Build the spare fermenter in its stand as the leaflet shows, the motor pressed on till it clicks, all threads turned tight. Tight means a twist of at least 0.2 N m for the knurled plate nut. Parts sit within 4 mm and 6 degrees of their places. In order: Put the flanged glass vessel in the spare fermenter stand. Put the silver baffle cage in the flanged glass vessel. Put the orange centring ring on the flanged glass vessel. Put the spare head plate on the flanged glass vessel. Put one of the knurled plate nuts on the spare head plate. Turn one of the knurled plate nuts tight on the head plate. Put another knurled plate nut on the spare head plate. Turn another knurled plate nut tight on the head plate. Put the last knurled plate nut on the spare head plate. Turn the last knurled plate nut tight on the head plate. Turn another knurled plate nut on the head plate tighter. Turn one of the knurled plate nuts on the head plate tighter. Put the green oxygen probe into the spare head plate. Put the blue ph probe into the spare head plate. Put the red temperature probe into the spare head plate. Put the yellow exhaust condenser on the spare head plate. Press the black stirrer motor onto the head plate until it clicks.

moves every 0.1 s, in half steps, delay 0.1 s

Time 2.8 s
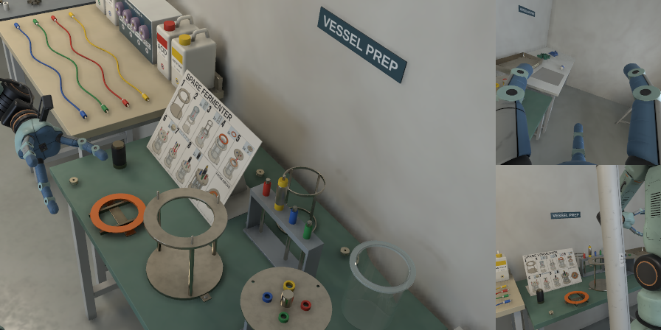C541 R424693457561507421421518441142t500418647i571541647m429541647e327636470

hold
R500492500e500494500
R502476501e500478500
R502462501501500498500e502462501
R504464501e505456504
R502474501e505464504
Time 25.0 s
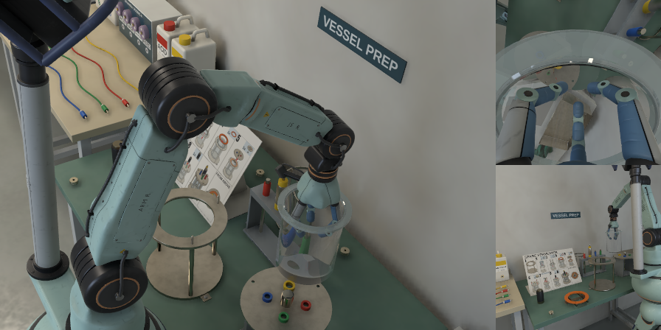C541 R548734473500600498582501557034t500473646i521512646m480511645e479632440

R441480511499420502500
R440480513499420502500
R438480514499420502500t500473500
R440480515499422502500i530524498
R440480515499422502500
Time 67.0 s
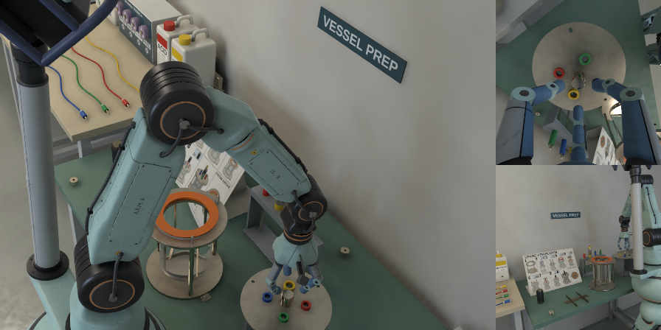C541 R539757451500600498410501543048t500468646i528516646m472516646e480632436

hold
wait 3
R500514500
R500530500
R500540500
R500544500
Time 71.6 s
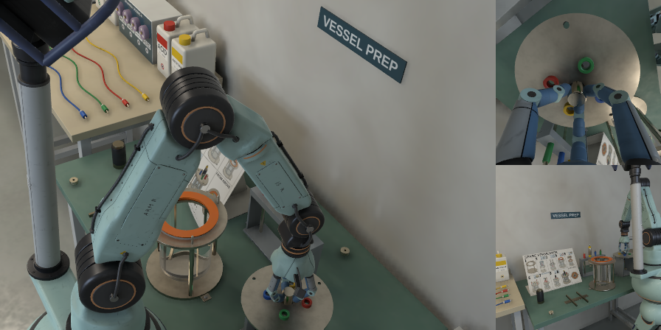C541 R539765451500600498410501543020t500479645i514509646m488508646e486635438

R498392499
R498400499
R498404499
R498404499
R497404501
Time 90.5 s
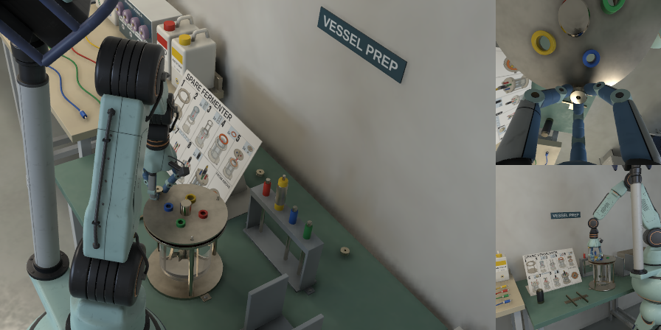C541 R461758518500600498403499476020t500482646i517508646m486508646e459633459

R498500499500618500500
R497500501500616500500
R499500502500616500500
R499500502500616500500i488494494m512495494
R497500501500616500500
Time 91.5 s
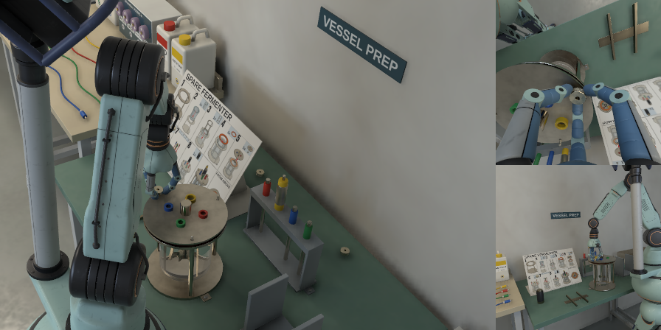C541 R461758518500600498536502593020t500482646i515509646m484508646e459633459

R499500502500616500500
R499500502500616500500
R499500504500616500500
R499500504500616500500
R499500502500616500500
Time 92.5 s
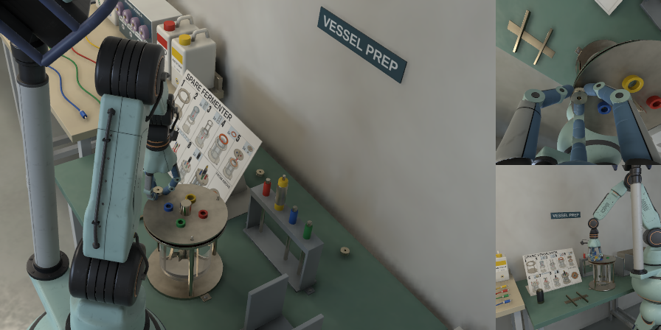C541 R461759518500600498555498416020t500483645i516509646m485510646e459634459

R499500502500524500500i486493493m511491494
hold
hold
Rt500506498i489495495m509493496
Rt500502499i496498498m503498498
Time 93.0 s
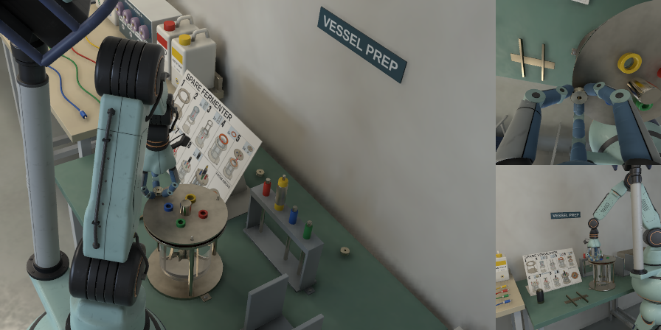C541 R461759518500600498527498404019t500483645i516509646m485510646e459633459

Rt500499500i501500500m499501500
Rt500497500i503501500m497502500
Rt500495500i504502500m496502500
hold
Rm497501500
Rt500498500
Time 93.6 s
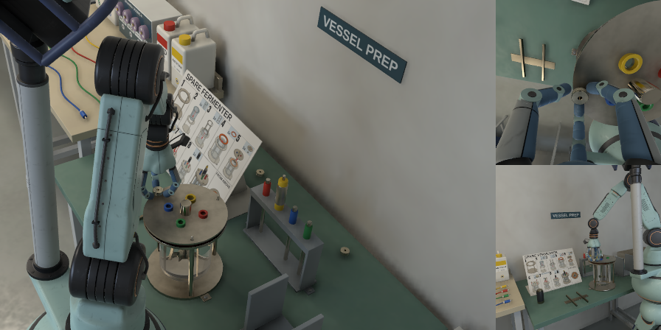C541 R461759518500600498527498404029t500478646i521512647m481512646e459634459

R500500500500492500500t500498501m498500500
R500500500500452500500t500498501
R500500500500408500500t500498501
R500500500500388500500
R500500500500384500500
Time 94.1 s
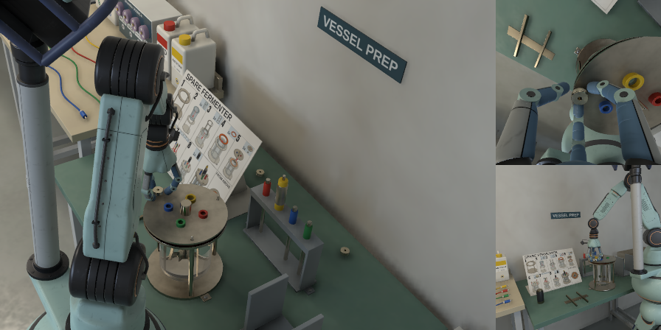C541 R461759518500600498567498426033t500476647i521512647m479512646e459634459

R500500500500384500500i500501500m499500500
R500500500500386500500
R500500500499386502500
R500500500499386502500
R502500501502386501500
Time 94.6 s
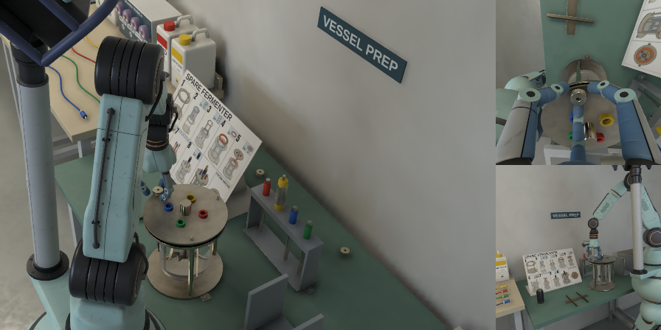C541 R461759518500600498596501527034t500475647i521513647m478512646e459634459

R500498500502384501500
R500498500500384500500
R500500500500386500500
R500500500500384500500
R500500500500384500500
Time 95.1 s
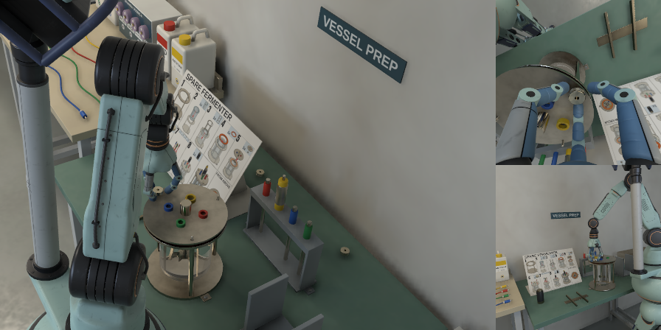C541 R461758518500600498520502598034t500475647i521513647m478512646e459633459

R500500500500384500500
R500500500500386500500
R500500500500386500500
R500500500500386500500
R500500500500384500500
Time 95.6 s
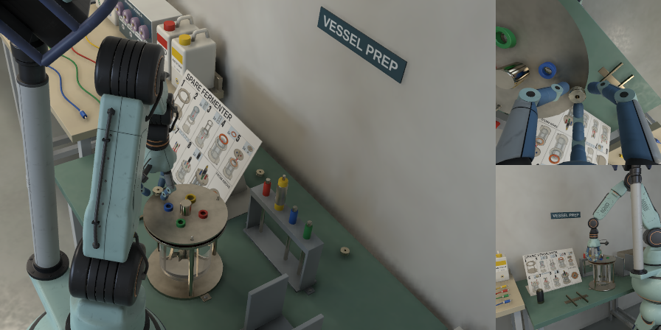C541 R461758518500600498422501563034t500475647i521513647m478512646e459633459

R500500500500384500500
R500500500502386501500
R500500500502384501500
R500500500500384500500
R500500500500386500500
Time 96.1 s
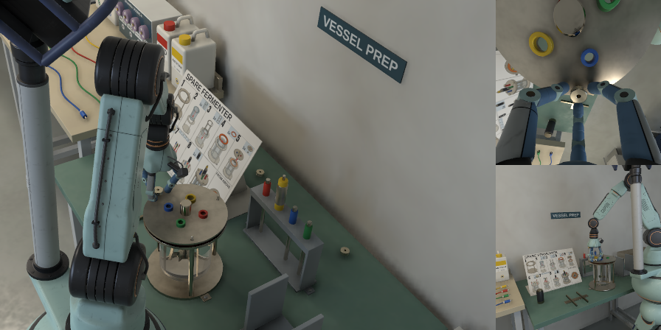C541 R461758518499600498409499459034t500475647i521513647m478512646e459633459

R500500500500386500500
R500498500500392500500
R500498500500432500500
R500500500502478501500
hold
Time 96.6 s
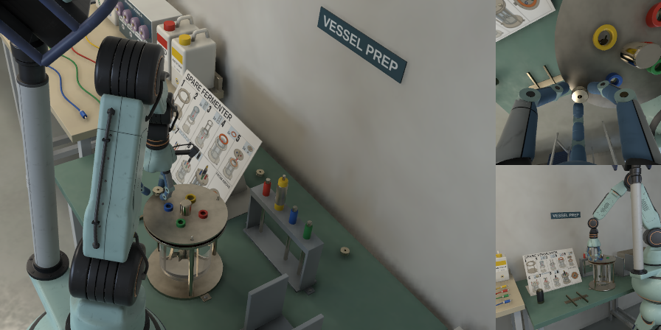C541 R461758518500600498470498405034t500475647i521513647m478512646e459633459

hold
R501500498t500505500i496497500m504498500
R501500496
Rt500505500i496497500
R501500498500508500500t500505500i495497500m504498500
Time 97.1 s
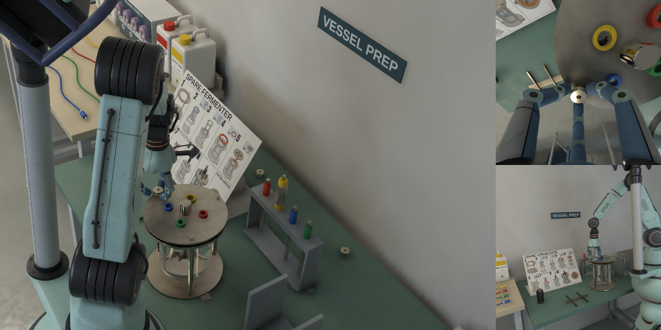C541 R461758518499600498470498405027t500479647i518511647m481511646e459633459

R500500500498548499500t500505500i495497500m504498500
R500500500498592499500t500500499i499500500
R500500500500612500500t500503499i497499499m501499500
R500500500500616500500t500507497i491496496m505496497
R500500500500616500500t500511496i487493493m510493494
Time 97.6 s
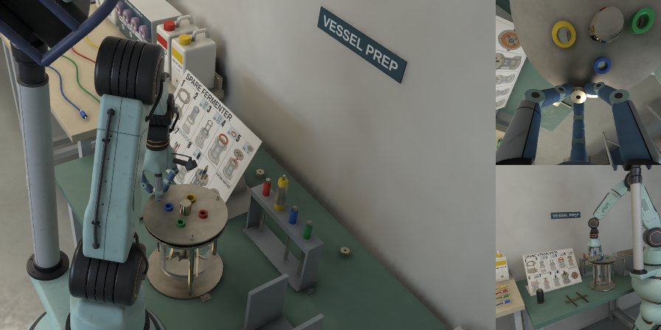C541 R461758518500600498416499446022t500481647i517509647m484510647e459633459

R500500500500614500500t500513494i484492491m513491492
R498500499500616500500i485492492m512492493
R498500499498616499500
R500500500498616499500
R500500500500614500500t500511495i486492493
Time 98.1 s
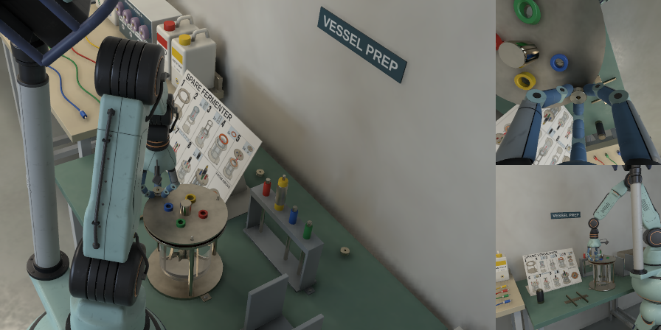C541 R461758518500600498413501550019t500483647i515509646m485509646e459633459

R500500500500614500500
R500500500500618500500
R500500500500616500500
R500500500500614500500
R500500500500614500500
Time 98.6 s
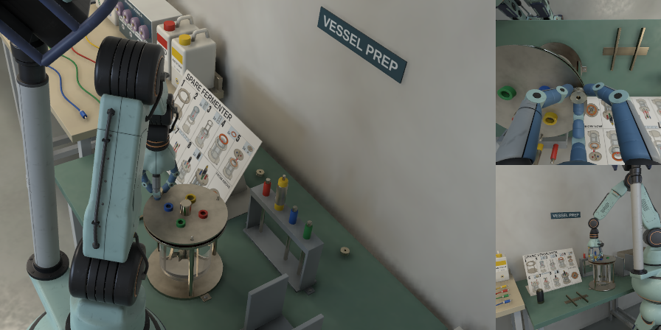C541 R461758518500600498505502600019t500483647i515509647m485509646e459633459

R500500500500616500500
R500500500500616500500
R500500500500614500500
R500500500500616500500
R500500500500616500500
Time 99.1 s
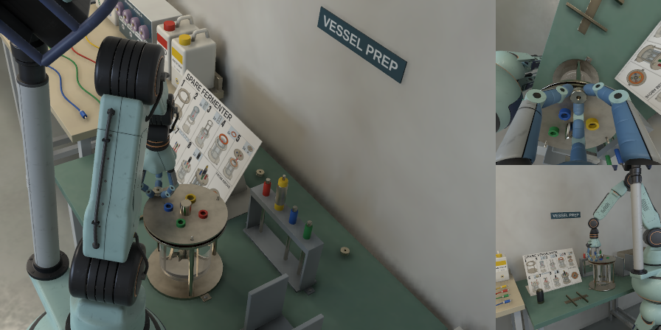C541 R461758518500600498591501542019t500483647i515509647m485509646e459633459

R500500500500616500500
R500500500500614500500
R500500500500616500500
R500500500500614500500
R500500500498614499500
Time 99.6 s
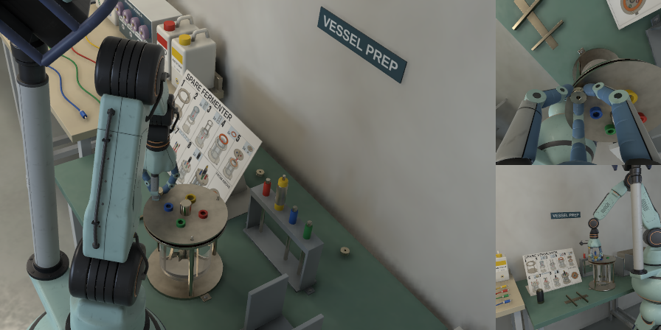C541 R461759518499600498578499437019t500483647i515509647m485509646e459633459

R498500499498606499500
R498500499500568500500
hold
hold
Rt500508497i490494495m507494496
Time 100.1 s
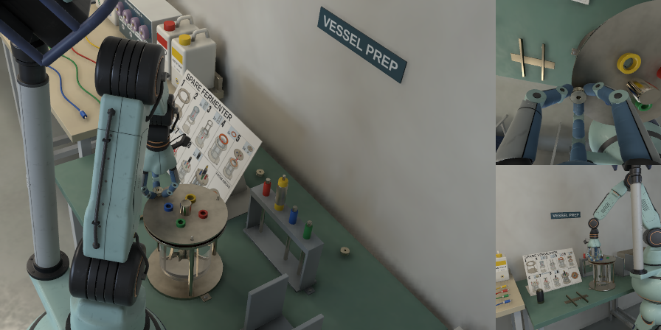C541 R461759518500600498527498404019t500483647i516509647m485509646e459633459

R500500500500500500500t500506498i492495496m506495497
Rt500502499i497498499m502498499
Rt500499500i501501500m499501500
Rt500497500i503502500m498502500
Rt500495500i504503500m496503500
Rt500493499i506504499m494503500
Rt500496500i504502500m496501501
Rt500498500i502501500
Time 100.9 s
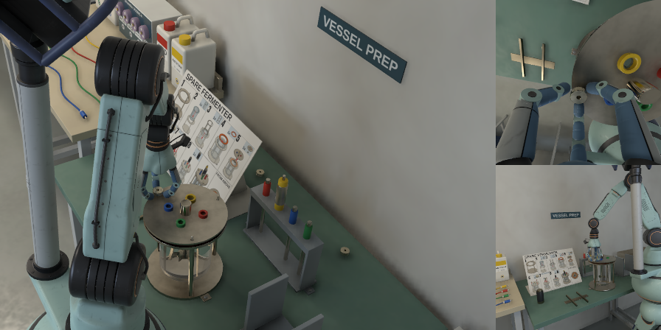C541 R461759518499600498527498404032t500476647i521512647m480513646e459633459

R500500500500492500500
R500500500500452500500
R500500500500408500500
R500500500500390500500
R500500500500384500500
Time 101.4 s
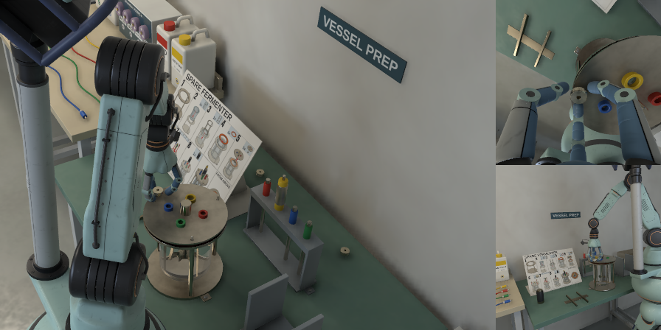C541 R461759518500600498568499427034t500475647i522512647m479512647e459633459

R500500500500386500500
R500498500502388501500
R500498500502386501500
R501500498500386500500
R500500500500386500500
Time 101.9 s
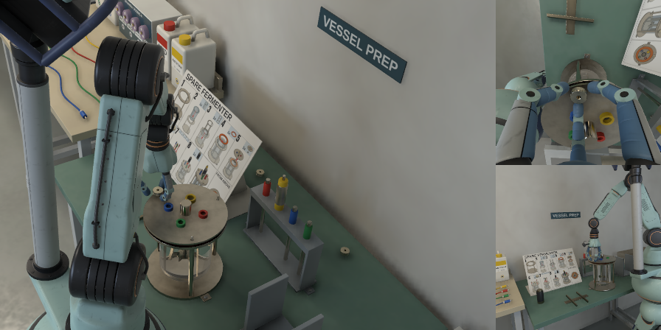C541 R461758518500600498597501526034t500475647i522512647m479512647e459633459

R500500500500384500500
R500500500500384500500
R500500500500386500500
R500500500500384500500
R500500500500386500500
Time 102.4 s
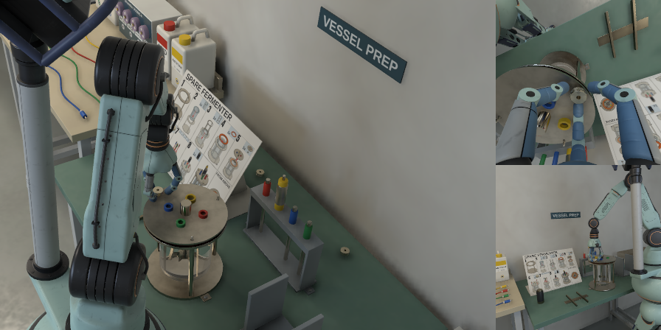C541 R461758518500600498520502598034t500475647i522512647m479512647e459633459

R500500500500388500500
R500500500500386500500
R500500500500384500500
R500500500500386500500
R500500500500386500500
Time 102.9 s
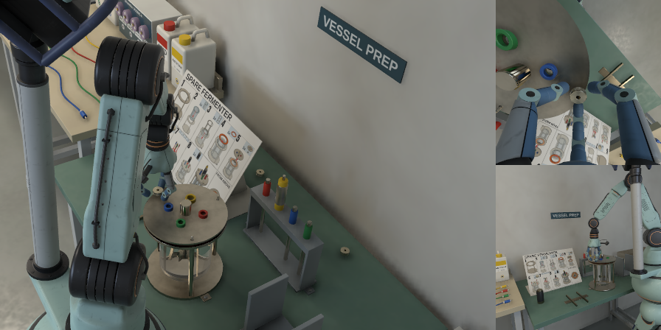C541 R461758518500600498423501564034t500475647i522512647m479512647e459633459

R500500500500384500500
R500500500500386500500
R500500500500384500500
R500498500502386501500
R500498500502384501500
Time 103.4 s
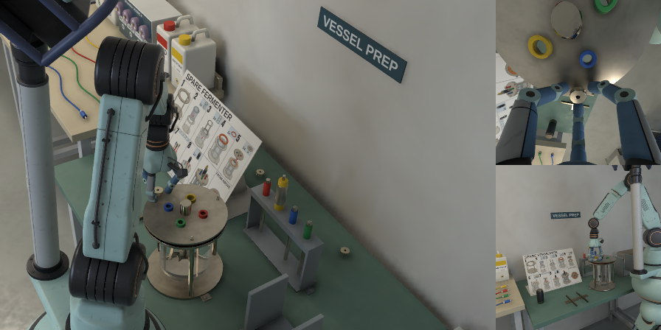C541 R461758518500600498408499460034t500475647i522512647m479512647e459633459

R500500500500384500500
R500500500500392500500
R500500500500432500500
R500500500500478500500
hold
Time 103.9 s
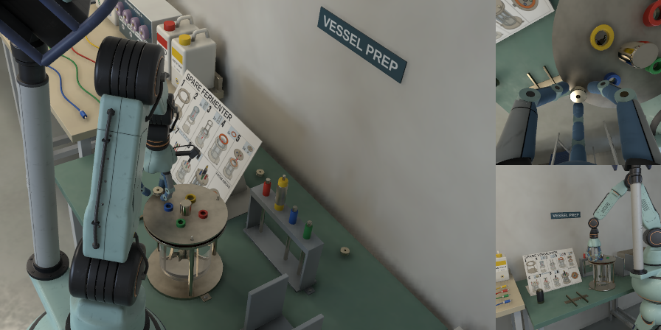C541 R461758518500600498469498405034t500475647i522512647m479512647e459633459

hold
Rt500505500i495497500m505497500
hold
Rt500506500i495497500m505497500
Rt500506500i495497500m505497500
Rt500505500i495497500m505497500
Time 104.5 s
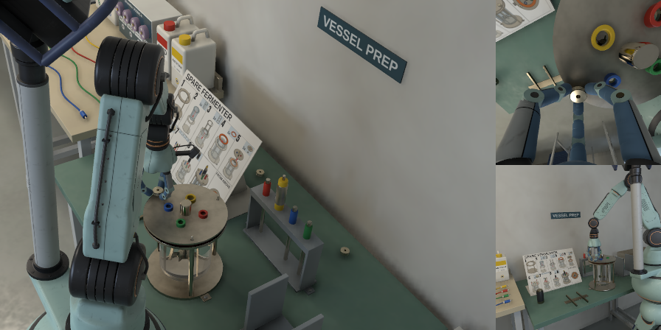C541 R461758518500600498469498405024t500480647i517510647m483510647e459633459

Rt500502499i498499499m502499499
Rt500505497i493496496m507496496
Rt500510495i488493493m512493493
Rt500512494i485492491m515491491
Ri486492492m514492492
R500500500500526500500
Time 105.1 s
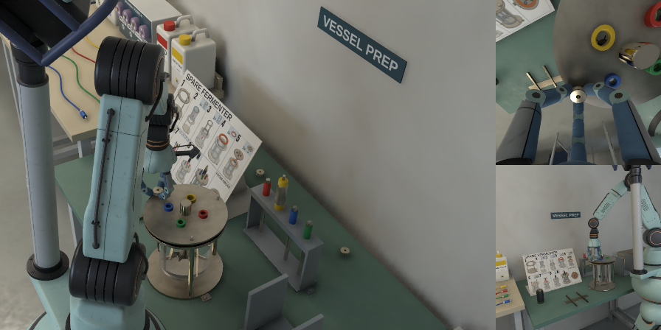C541 R461758518500600498469498405020t500482646i516509646m485509646e459633459

R500500500500572500500
R500498500500602500500i486493493
R500498500500612500500
R500500500500614500500
R500500500498616499500
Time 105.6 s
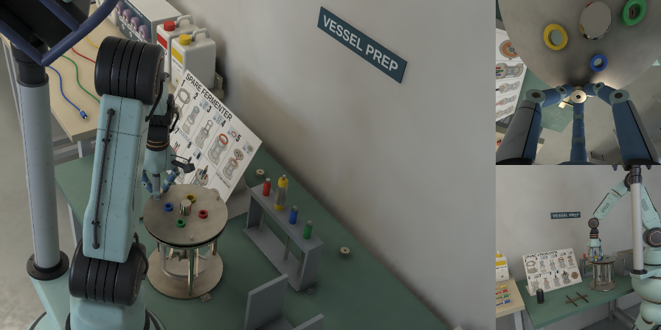C541 R461758518500600498410499456019t500482646i516509646m485509646e459633459

R500500500498614499500
R500500500500616500500
R499498497500614500500
R499500497500614500500
R500500500500614500500
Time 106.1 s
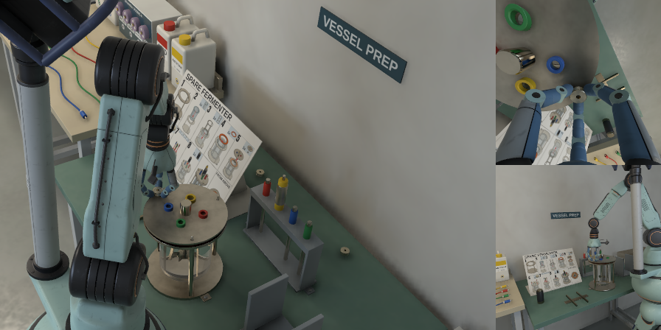C541 R461758518500600498420501560020t500482646i515509646m485509646e459633459

R500498500500614500500
R498500499500614500500
R498500499499616502500
R500500500499616502500
R500500500500614500500
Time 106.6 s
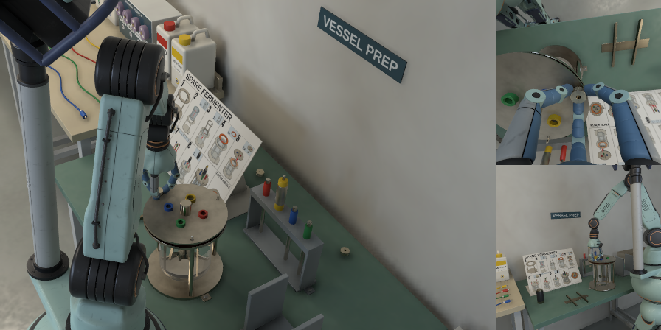C541 R461758518500600498506502600020t500482646i515509646m485509646e459633459

R498500499500614500500
R498500499500614500500
R500500500498614499500
R500500500500616500500
R500500500500616500500
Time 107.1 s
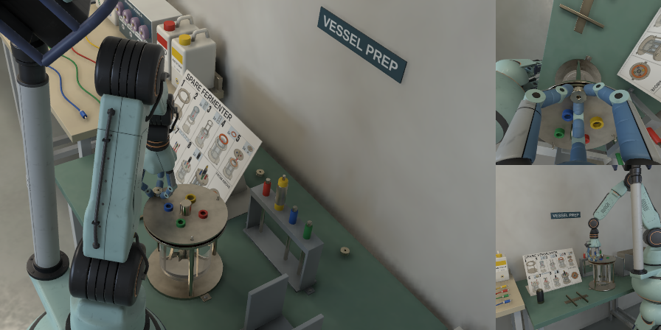C541 R461759518500600498595501531019t500483646i515509646m485509646e459633459

R500500500500614500500
R500500500500616500500
R500500500500614500500
R500500500500616500500
R500500500500616500500i487492493m513491493
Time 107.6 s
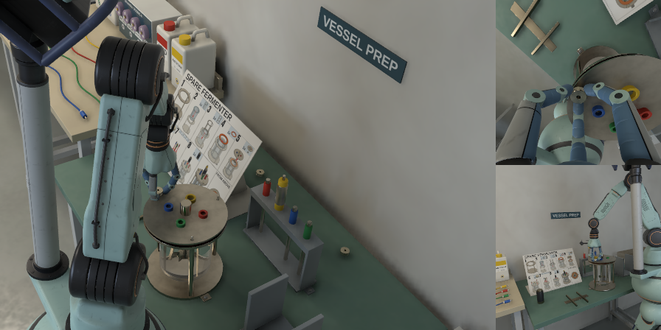C541 R461759518500600498572499430019t500482646i515509646m485509646e459633459

R500500500500590500500
R500500500500544500500
hold
hold
Rt500508497i490494495m510493495
Rt500503499i497498498m504498498
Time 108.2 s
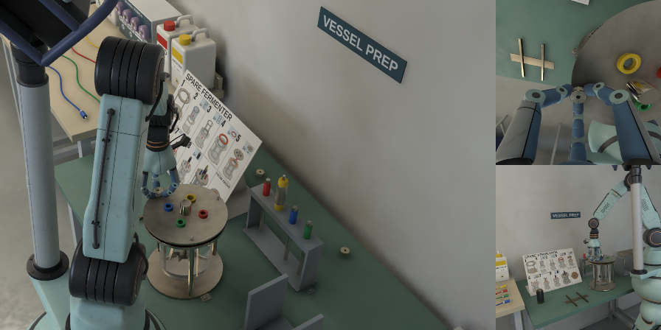C541 R461759518500600498527498404020t500482646i515509646m485508646e459633459

Rt500499500i501501500m499501500
Rt500497500i503502500m497502500
R500500500t500495500i504502500m496502500
Rt500494500i505503500m494503500
Rt500496500i504502500m496502500
Ri502501500
R500500500500492500500
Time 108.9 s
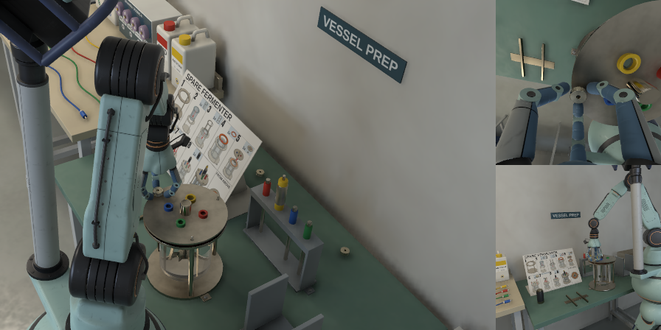C541 R461759518500600498527498404033t500475647i521512647m479512647e459633459

R500500500500452500500
R500500500500410500500
R500500500500388500500
R500500500500384500500
R500500500500386500500
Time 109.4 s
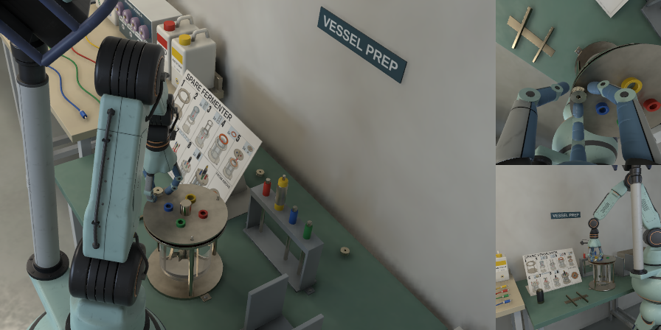C541 R461759518500600498575499434034t500475647i521513647m478512647e459633459

R500500500500384500500
R500500500500386500500
R500498500500386500500
R500498500499384502500
R500500500499384502500
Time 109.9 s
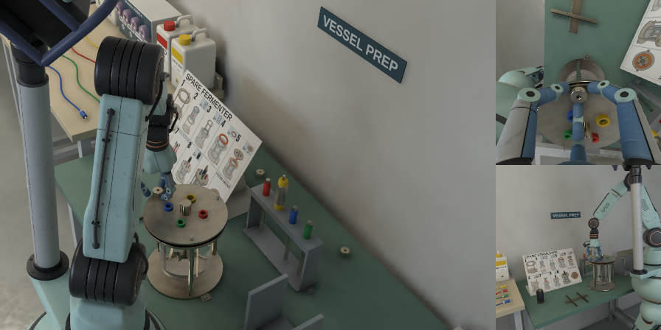C541 R461758518500600498593501536034t500475647i521513647m478512647e459633459

R500500500500384500500
R500500500502386501500
R500500500502386501500
R500500500500386500500
R500500500500386500500
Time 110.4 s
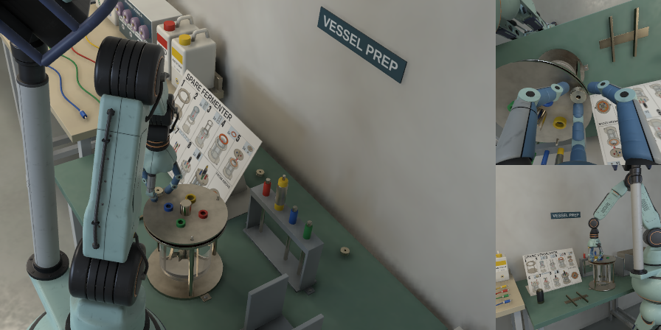C541 R461758518500600498510502600034t500475647i521513647m478512647e459633458

R500500500500386500500
R500500500500384500500
R500500500500384500500
R500500500500384500500
R500500500500384500500
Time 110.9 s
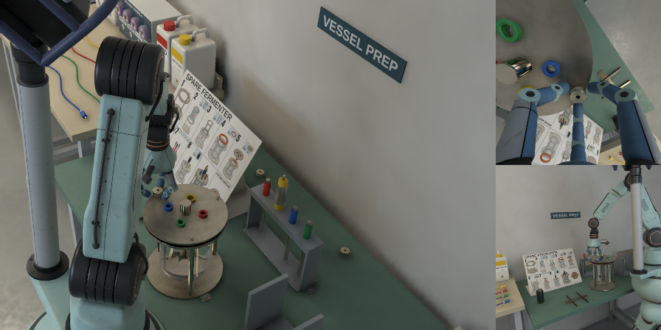C541 R461758518499600498416501555034t500475647i521513647m478512647e459633459

R500500500500386500500
R500500500502386501500
R500500500502386501500
R500498500500386500500
R500498500500386500500
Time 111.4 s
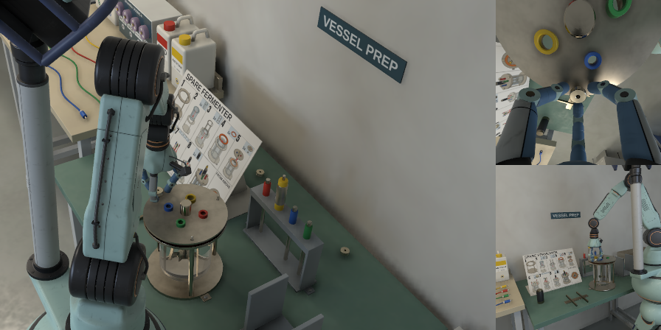C541 R461758518499600498414498450034t500475647i521513647m478512647e459633459

R500500500500394500500
R500500500502432501500
hold
R500500500500498500500
hold
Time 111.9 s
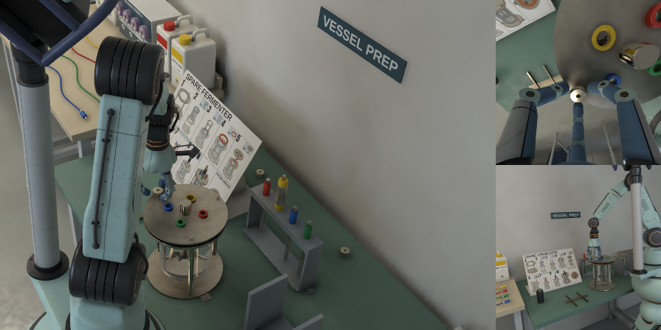C541 R461758518499600498469498405034t500475647i521513647m478512647e459633458

Rt500505500i496498500m504498500
hold
Rt500505500i496497500m504498500
Rt500505500i496497500m505498500
Rt500505500i496497500m504498500
